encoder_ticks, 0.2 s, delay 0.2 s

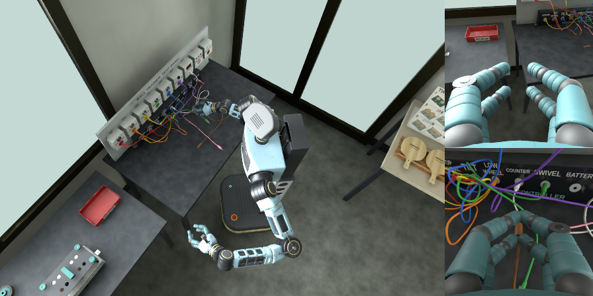R joints -42 -4 35 140 26 -41 89, 352 -439 94, 81 -31 -50, -40 -91 -8, 0, tips 19 -3 131, 19 6 132, -19 6 131, -19 -9 132. L joints -47 54 56 119 123 -64 31, 403 358 254, 58 -70 -42, -77 -64 0, 21, tips 19 19 131, 19 -19 131, -19 -19 131, -19 19 131. Torso joints 664. Base. Camera 343 672 1731, -7 -45 -89, -99 11 3
1570,1998,2443,3638,2343,1579,3059,0,19,-3,131,19,6,132,-19,6,131,-19,-9,132,1513,2664,2688,3400,3452,1321,2403,21,19,19,131,19,-19,131,-19,-19,131,-19,19,131,664,0,0,2048

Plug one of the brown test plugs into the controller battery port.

1599,1932,2493,3475,2319,1887,2996,1,19,19,116,19,-28,106,-19,-26,107,-19,26,108,1514,2665,2687,3399,3452,1321,2403,22,19,19,131,19,-19,131,-19,-19,131,-19,19,131,664,0,0,2048
